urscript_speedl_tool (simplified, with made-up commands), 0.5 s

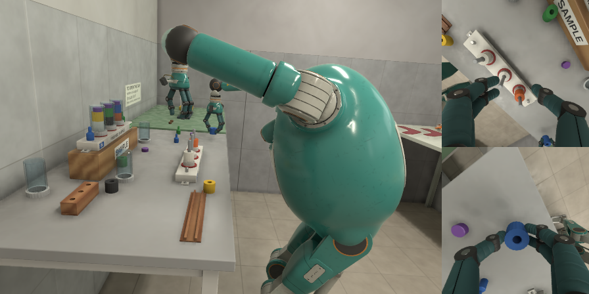R -18 332 1472, -1 100 0, 88 1 -47, 28, tips 0 -22 145, 12 23 147, -12 23 146. L -148 182 1051, 0 100 1, -73 0 68, 53, tips 0 36 145, 12 -34 147, -12 -34 146. Base. Camera 386, 2 28 96, 100 -7 0

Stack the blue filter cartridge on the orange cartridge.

right: speedl(in_tool([-0.194, 0.047, -0.106, -0.01, 0.00, 0.00]), a=5)
right: rq_move(228)
right: set_thumb([0.000, 0.000, 0.000])
right: set_index([0.000, -0.005, 0.000])
right: set_middle([0.000, -0.004, 0.000])
left: speedl(in_tool([0.225, -0.050, -0.025, 0.00, 0.00, 0.00]), a=5)
left: rq_move(146)
left: set_thumb([0.000, 0.000, 0.000])
left: set_index([0.000, 0.000, 0.000])
left: set_middle([0.000, 0.000, 0.000])
set_base([0.000, 0.000, 0.000])
